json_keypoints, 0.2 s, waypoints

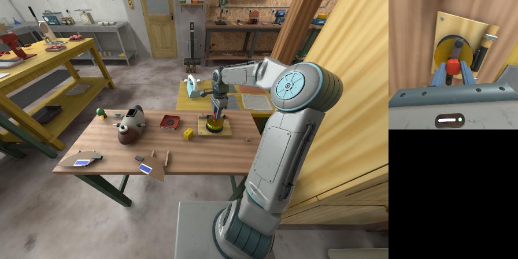R 585 28 120, -1 0 -100, 95 31 -1, 31. Camera 18 152 601, 68 0 -73, 1 -100 0
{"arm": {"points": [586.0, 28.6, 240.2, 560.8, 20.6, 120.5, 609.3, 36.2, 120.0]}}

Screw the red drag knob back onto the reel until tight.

{"arm": {"points": [585.4, 28.5, 240.5, 575.7, 31.3, 120.5, 595.3, 26.5, 120.5]}}
